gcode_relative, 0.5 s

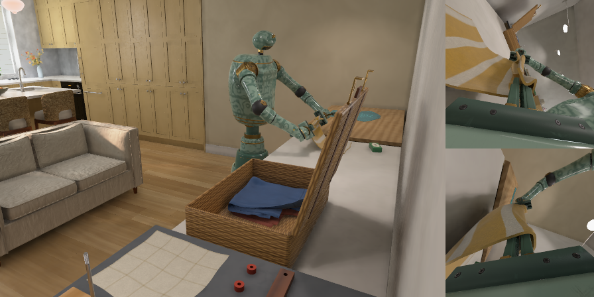R 458 -122 913, 0 100 -2, -55 1 83, 6. L 458 84 917, 1 -100 -1, -56 -1 83, 4. Base. Camera 939 -2135 1405, -47 83 -30, 87 49 -1

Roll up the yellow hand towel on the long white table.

T1 G91 G1 X-0.7 Y0.2 Z0.1 A0.0 B39.0 C-0.5 S7.0
T2 G91 G1 X-0.3 Y0.3 Z-0.3 A-0.3 B39.0 C-0.1 S0.0
